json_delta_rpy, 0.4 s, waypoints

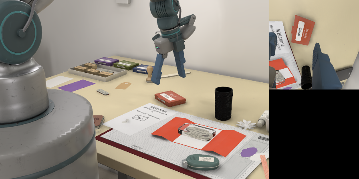R 501 -456 100, 8 -22 -97, 38 -90 23, 90. Camera -735 -215 511, 94 -6 -35, -8 -100 -5

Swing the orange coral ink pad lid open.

{"arm": {"position": {"x": 20.7, "y": 2.0, "z": -37.4}, "rotation": {"roll": -0.5, "pitch": -0.8, "yaw": -1.2}}}
